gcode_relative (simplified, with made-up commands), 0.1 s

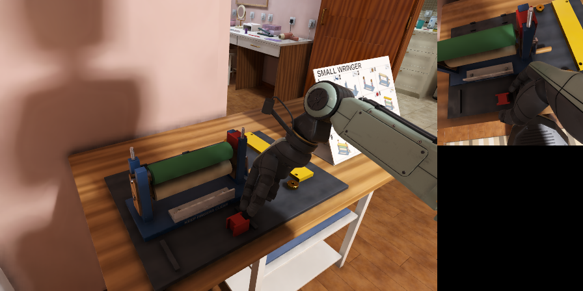R 538 90 72, -25 69 -68, 72 -34 -60, 34, tips 19 19 149, 20 92 150, 8 52 89, -13 48 80. Base. Camera 219 388 474, 71 -48 -51, -55 -84 2

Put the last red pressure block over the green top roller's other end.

G91 G1 X0.0 Y-0.5 Z-0.1 A1.5 B-3.0 C1.8 S34.5
